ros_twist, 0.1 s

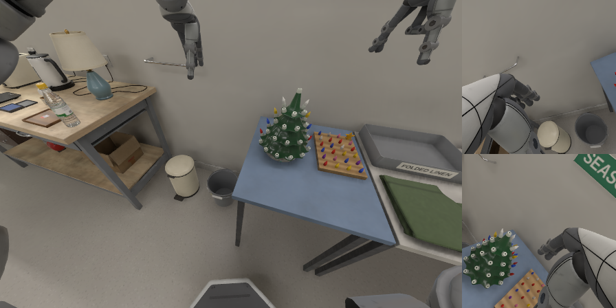R 536 -408 495, 0 0 -100, 100 0 0, 104, tips 9 -10 133, 26 112 135, 7 113 135, -11 43 72. L 627 72 444, 0 0 -100, -100 0 0, 104, tips 9 10 133, 25 -112 135, 6 -113 135, -11 -113 131. Base. Head -3 44. Camera 134 -6 574, 71 -3 -70, -5 -100 0

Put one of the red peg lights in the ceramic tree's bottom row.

right_twist: {linear: {x: 0.000, y: 0.000, z: 0.000}, angular: {x: 0.00, y: 0.00, z: 0.00}}
right_gripper: {position: 0.104}
right_thumb: {thumb_x: 0.000, thumb_y: 0.000, thumb_z: 0.000}
right_index: {index_x: 0.000, index_y: 0.000, index_z: 0.000}
right_middle: {middle_x: 0.000, middle_y: 0.000, middle_z: 0.000}
right_ring: {ring_x: 0.000, ring_y: 0.000, ring_z: 0.000}
left_twist: {linear: {x: 0.000, y: 0.000, z: 0.000}, angular: {x: 0.00, y: 0.00, z: 0.00}}
left_gripper: {position: 0.104}
left_thumb: {thumb_x: 0.000, thumb_y: 0.000, thumb_z: 0.000}
left_index: {index_x: 0.000, index_y: 0.000, index_z: 0.000}
left_middle: {middle_x: 0.000, middle_y: 0.000, middle_z: 0.000}
left_ring: {ring_x: 0.000, ring_y: 0.000, ring_z: 0.000}
cmd_vel: {linear: {x: -0.012, y: -0.018}, angular: {z: 0.06}}
head: {pan: 0.00, tilt: 0.00}
